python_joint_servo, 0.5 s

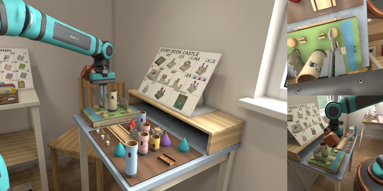R joints -46 -9 114 -1 75 -60, 408 358 129, 1 -1 -100, -96 -29 -1, 3. Camera 335 -547 415, 28 91 -29, 96 -28 4
arm.servo_j([-0.808, -0.150, 1.987, -0.018, 1.304, -1.053])
arm.gripper.move(0.003)

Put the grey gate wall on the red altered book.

arm.servo_j([-0.877, -0.100, 1.989, -0.009, 1.249, -0.987])
arm.gripper.move(0.005)
